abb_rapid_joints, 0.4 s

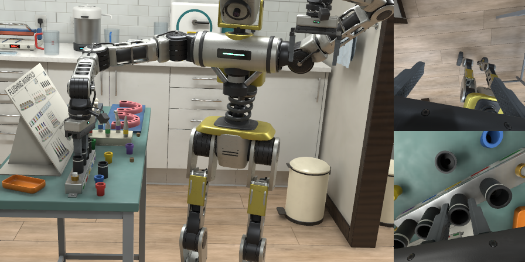R joints 79 55 -87 75 -95 82 -72, 510 -371 64, 0 0 -100, 100 5 0, 29. L joints -13 130 43 106 135 -99 40, 338 272 389, 0 0 -100, 0 -100 0, 110. Torso joints 474. Base. Camera 1832 334 626, -92 -24 -30, -27 96 5
T_ROB_R: MoveAbsJ [78.8,54.6,-86.9,75.2,-94.9,82.4,-72.0], vmax, fine, tool0;
T_ROB_R: g_MoveTo 29.2;
T_ROB_L: MoveAbsJ [-13.4,129.9,43.0,105.9,134.5,-98.9,39.8], vmax, fine, tool0;
T_ROB_L: g_MoveTo 110.0;
Set_torso [473.5];
Set_base [0.0,0.0,0.0];

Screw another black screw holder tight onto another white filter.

T_ROB_R: MoveAbsJ [77.3,54.4,-84.6,75.1,-96.1,83.4,-16.5], vmax, fine, tool0;
T_ROB_R: g_MoveTo 0.0;
Set_base [-0.1,0.0,0.0];
